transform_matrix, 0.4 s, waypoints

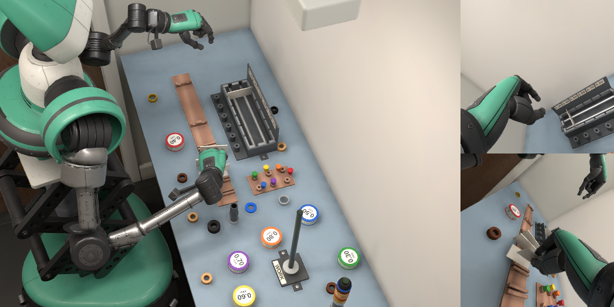R 366 -241 64, 39 21 -90, 24 92 32, 0, tips 15 39 124, 17 52 126, 7 43 67, -10 40 60, -21 40 54. L 478 24 287, 44 -10 -89, -88 17 -45, 7, tips 15 -31 125, 15 -63 126, 6 -43 74, -10 -40 66, -21 -39 60. Base. Camera -88 -1178 1540, 28 52 -80, 88 -48 0
right matrix: -0.888 0.242 0.391 0.366 0.342 0.916 0.210 -0.241 -0.308 0.320 -0.896 0.064; gripper: 0.000; thumb: 0.015 0.039 0.124; index: 0.017 0.052 0.126; middle: 0.007 0.043 0.067; ring: -0.010 0.040 0.060; little: -0.021 0.040 0.054
left matrix: -0.192 -0.878 0.439 0.478 -0.981 0.165 -0.098 0.024 0.014 -0.450 -0.893 0.287; gripper: 0.007; thumb: 0.015 -0.031 0.125; index: 0.015 -0.063 0.126; middle: 0.006 -0.043 0.074; ring: -0.010 -0.040 0.066; little: -0.021 -0.039 0.060
base: 0.000 0.000 0.000

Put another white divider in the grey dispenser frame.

right matrix: -0.890 0.244 0.384 0.424 0.324 0.932 0.161 -0.185 -0.319 0.268 -0.909 0.087; thumb: 0.016 0.050 0.120; index: 0.018 0.041 0.122; middle: 0.007 0.044 0.064; ring: -0.010 0.040 0.058; little: -0.021 0.041 0.052
left matrix: -0.191 -0.878 0.439 0.478 -0.981 0.165 -0.098 0.024 0.014 -0.450 -0.893 0.287; index: 0.015 -0.063 0.125
